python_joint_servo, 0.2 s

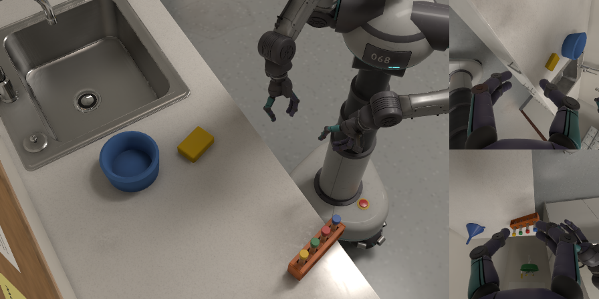R joints 165 -4 -19 106 34 -50 -167, 355 -213 263, 32 20 -93, -65 76 -6, 31, tips 0 -23 96, 8 19 96, -8 19 96. L joints 110 12 75 89 113 44 -12, 358 -93 192, 13 -58 -80, 8 -80 59, 34, tips 0 25 96, 8 -20 97, -8 -20 97. Torso joints 411. Camera 1126 -137 1387, -49 -14 -86, -25 97 -1
right.servo_j([2.873, -0.071, -0.326, 1.853, 0.588, -0.871, -2.914])
right.gripper.move(0.031)
right.move_thumb(0.000, -0.023, 0.096)
right.move_index(0.008, 0.019, 0.096)
right.move_middle(-0.008, 0.019, 0.096)
left.servo_j([1.921, 0.209, 1.313, 1.559, 1.978, 0.767, -0.201])
left.gripper.move(0.034)
left.move_thumb(0.000, 0.025, 0.096)
left.move_index(0.008, -0.020, 0.097)
left.move_middle(-0.008, -0.020, 0.097)
torso.move(0.411)

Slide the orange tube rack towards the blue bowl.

right.servo_j([2.852, 0.060, -0.196, 1.882, 0.512, -0.683, -2.996])
right.gripper.move(0.035)
right.move_thumb(0.000, -0.024, 0.096)
right.move_index(0.008, 0.023, 0.097)
right.move_middle(-0.008, 0.023, 0.097)
left.servo_j([1.913, 0.205, 1.307, 1.558, 1.969, 0.747, -0.192])
left.gripper.move(0.035)
left.move_thumb(0.000, 0.024, 0.096)
left.move_index(0.008, -0.022, 0.097)
left.move_middle(-0.008, -0.022, 0.097)
